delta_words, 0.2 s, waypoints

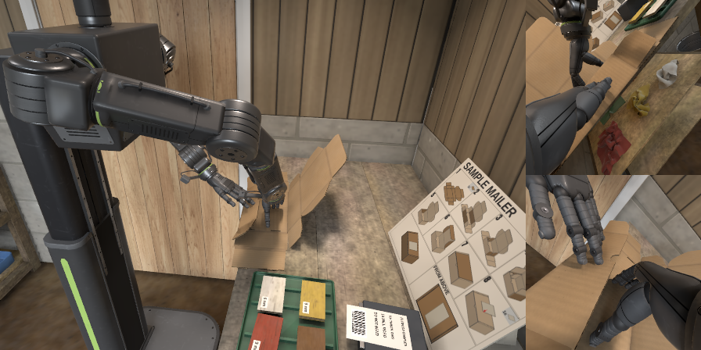R 30 608 840, 1 100 2, 12 -2 99, 81, tips 11 -8 104, 17 83 106, 2 89 104, -11 90 102, -24 88 86. L -110 613 888, 11 99 -3, -93 11 34, 27, tips 47 -87 63, 23 -120 81, 3 -133 80, -15 -120 84, -33 -103 72. Base. Camera 1440, 1 48 88, 100 -2 0

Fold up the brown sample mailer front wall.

R down 9 near 1 tipleft 1t502499500i500505499m501499501l500501500 L right 1 down 8 away 2 tipaway 1 tipleft 3 close 15t501500500i500500500m501521520r501501501l500499498 B500501500
